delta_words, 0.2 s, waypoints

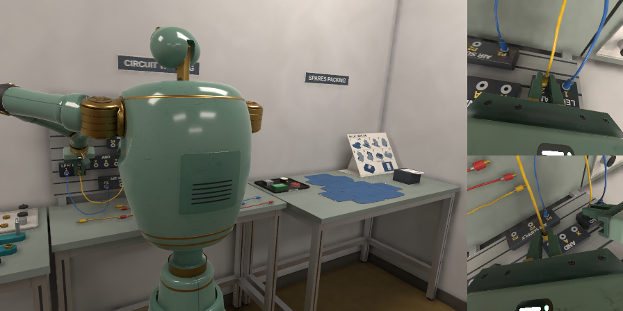R -460 332 1322, -55 78 28, -79 -39 -48, 12. L -630 366 1296, -24 87 43, -88 -1 -47, 12. Base. Camera 523, 1 20 98, 100 -5 0

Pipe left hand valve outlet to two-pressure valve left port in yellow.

R away 1 close 12 L right 1 tipaway 1 close 12 B500500500
